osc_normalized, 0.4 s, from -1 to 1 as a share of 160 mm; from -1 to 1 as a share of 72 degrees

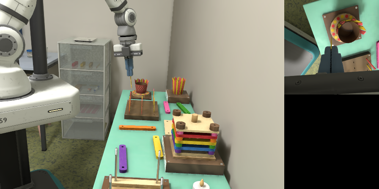R 84 466 789, 9 7 -99, 74 66 12, 0. Camera 932 -148 1040, -74 60 -31, 61 79 5

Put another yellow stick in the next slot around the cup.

[0.039, 0.091, -0.064, 0.000, 0.000, 0.000, 0.99]
